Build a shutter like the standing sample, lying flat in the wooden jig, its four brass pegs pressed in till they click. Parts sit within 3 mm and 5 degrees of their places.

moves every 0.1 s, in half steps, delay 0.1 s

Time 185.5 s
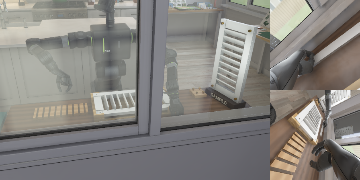C527 R389677603502591458600500506023t515528625i524565625m506566626r490540566l478539559e322632683 L557716582503598479487521597010t526418592i521392623m504393626r490460566l478461560e559652691

L496496521m500502499
L499492508
L503482500m500500499
L502470499m500499501
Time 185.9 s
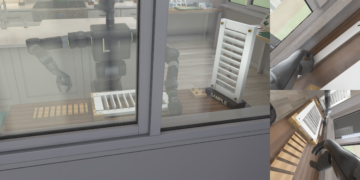C527 R389677603502591458600500506023t515528625i524565625m506566626r490540566l478539559e323632683 L556716587503598480487521597010t526418592i521392623m504395625r490460566l478461560e563652695

L500456503m500499501
L499448508
L499454508
L499468508
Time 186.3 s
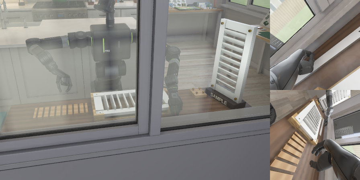C527 R389677603502591458600500506023t515528625i524565625m506566626r490540566l478539559e323632683 L556707587503598479487521597010t526418592i521392623m504394625r490460566l478461560e566648696

L501482504
hold
L501498502
hold
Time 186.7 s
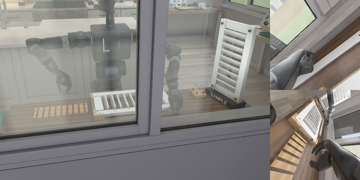C527 R389677603502591458600500506023t515528625i524565625m506566626r490540566l478539559e323632683 L556703587503598480487520597010t526418592i521392623m504394625r490460566l478461560e567647697

Lt497514514i503504502m502503500
L498498494503500500500t490557532i503510502m502508500
L494500487508498501500t489567530i502512501m502512500
L492500481511496501500i500512500m501512500
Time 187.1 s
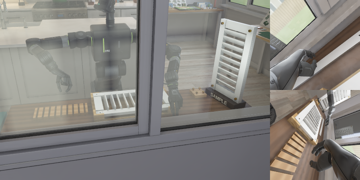C527 R389677603502591458600500506023t515528625i524565625m506566626r490540566l478539559e323632683 L555703586502598482487518598046t518464622i524403626m506402625r490460566l478461560e565646695

L492500481512496503500i500511500m500512500e469486464
L491498479512496503500i500512500m500512500
L491498479512496503500t500499500i500500501m500499500
L489502480512496503500t501488498i500501500m500501499r500500499l500500499
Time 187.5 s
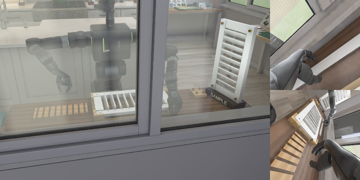C527 R389677603502591458600500506023t515528625i524565625m506566626r490540566l478539559e323632683 L553704582501600492484508598057t515487625i524415626m506414626r490460566l478461560e557644686

L492504481511496501500t500501500i500503500m500505500r500500501l501500500
L493510485508498501500t500494499i500506499m500508499r500500499l501500499
L495516491506498501500t500507500i500500499m500501500r500500501l500500501
L498512497t500504500i500500499m500501500
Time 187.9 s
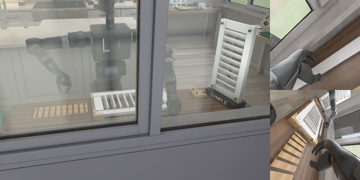C527 R389677603502591458600500506023t515528625i524565625m506566626r490540566l478539559e323632683 L551706578500600499482501598048t515481624i524418625m506419625r490460565l479461559e550645681

L500502500502500499500t500506500i500501500
hold
hold
L501508504
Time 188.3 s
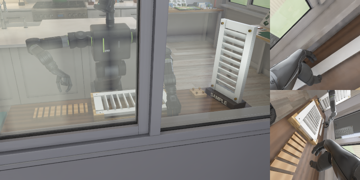C527 R389677603502591458600500506023t515528625i524565625m506566626r490540566l478539559e322632683 L551707578500600500482500598053t515487624i524419625m506419625r490460566l478461560e547645679

L501520504
L501526504
L500524503
L501520502
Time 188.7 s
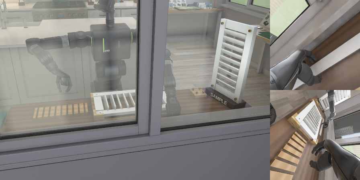C527 R389677603502591458600500506023t515528625i524565625m506566626r490540566l478539559e323632683 L551712578500600500482500598053t515487624i524419625m506419625r490460566l478461560e546648679

L500514500
hold
hold
L502504503t500500501
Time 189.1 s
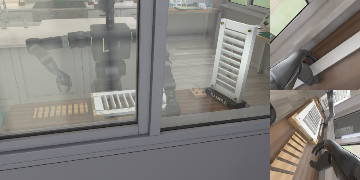C527 R389677603502591458600500506023t515528625i524565625m506566626r490540566l478539559e323632683 L551714578500600500482500598053t515487624i524419625m506420625r490460566l478461560e544649679

Lm500499501
hold
Lt500497500i500503500m500502500
Lt500491500i500509500m500508500
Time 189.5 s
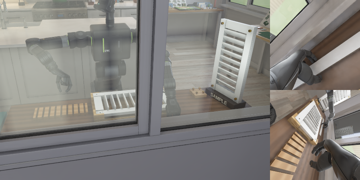C527 R389677603502591458600500506023t515528625i524565625m506566626r490540566l478539559e323632683 L551714578500600500482500598053t515487625i524419625m506420625r490460566l478461560e544649678

Lt500488500i500512500m500512500
Li500510500m500511500
Lt500496500i500498500m500502500
Lt500488498i499503499m500504498r500500499l501500499
